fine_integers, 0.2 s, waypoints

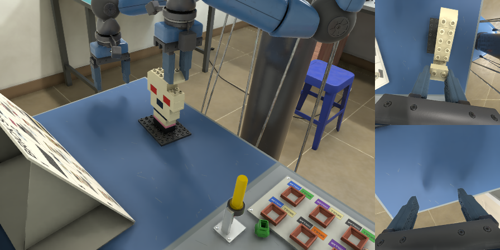R 339 -291 58, 0 0 -100, 99 -16 0, 80. L 329 -23 190, 0 0 -100, -98 19 0, 31. Base. Camera 785 457 539, -58 -55 -59, -72 69 7
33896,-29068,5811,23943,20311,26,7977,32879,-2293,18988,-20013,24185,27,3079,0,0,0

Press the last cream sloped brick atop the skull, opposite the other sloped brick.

33937,-29066,5786,23945,20313,21,7977,32442,-2514,18563,-20362,23903,106,28,-8,-3,-1
